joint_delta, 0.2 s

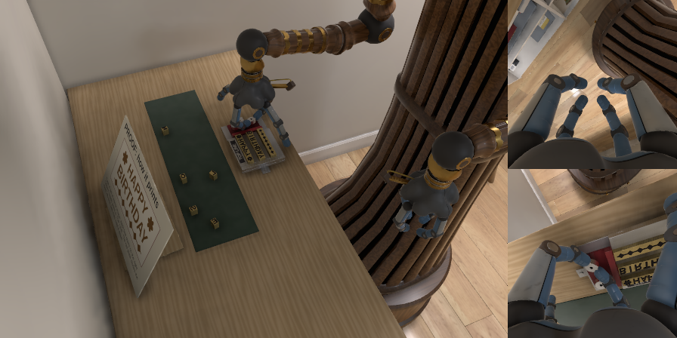R joints -18 -16 16 121 5 -105 -18, 408 -261 839, 0 0 -100, 93 36 0, 18, tips 0 -18 161, 140 0 161, 0 19 161, -139 0 161. L joints -5 -50 1 137 1 -87 94, 177 240 834, 0 0 -100, -1 -100 0, 34, tips 0 27 179, 27 0 179, 0 -27 178, -27 0 179. Torso joints 519. Base. Camera 826 638 1844, -27 -57 -78, -91 42 0

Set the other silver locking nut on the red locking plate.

R500499499501500501500485t500512490i500500500m501481486r499500499 L500500500500500500500501t500500500i500500500m500499500r500500499 B500500500
